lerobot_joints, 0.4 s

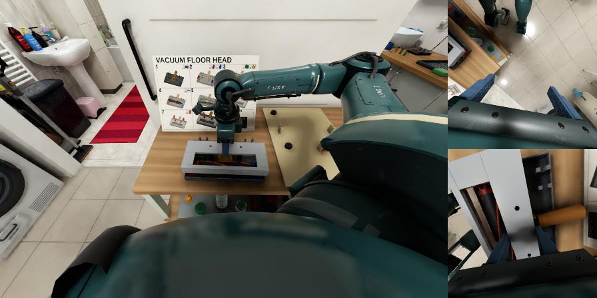R joints 90 63 -94 124 -92 87 8, 373 -243 926, 1 0 -100, 80 -60 0, 52. L joints 140 48 -109 110 -53 98 -121, 364 203 1162, 0 0 -100, 0 100 0, 110. Torso joints 375. Base. Head -34 49. Camera 94 -44 1301, 55 -37 -75, -57 -82 0
{"right_j1.pos": 90.2, "right_j2.pos": 62.9, "right_j3.pos": -93.6, "right_j4.pos": 123.9, "right_j5.pos": -92.1, "right_j6.pos": 87.1, "right_j7.pos": 8.1, "right_grip.pos": 48, "left_j1.pos": 140.1, "left_j2.pos": 48.1, "left_j3.pos": -108.8, "left_j4.pos": 109.7, "left_j5.pos": -53.0, "left_j6.pos": 98.1, "left_j7.pos": -121.3, "left_grip.pos": 100, "t1.pos": 375.1, "forward.pos": 0.0, "left.pos": 0.0, "turn_left.pos": 0.0, "pan.pos": -34.4, "tilt.pos": 48.5}

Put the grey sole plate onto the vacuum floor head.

{"right_j1.pos": 89.2, "right_j2.pos": 62.8, "right_j3.pos": -94.0, "right_j4.pos": 123.8, "right_j5.pos": -93.0, "right_j6.pos": 86.1, "right_j7.pos": 8.0, "right_grip.pos": 39, "left_j1.pos": 140.2, "left_j2.pos": 48.1, "left_j3.pos": -108.8, "left_j4.pos": 109.7, "left_j5.pos": -53.0, "left_j6.pos": 98.1, "left_j7.pos": -121.3, "left_grip.pos": 100, "t1.pos": 375.2, "forward.pos": -0.1, "left.pos": -0.1, "turn_left.pos": 0.0, "pan.pos": -34.4, "tilt.pos": 48.5}
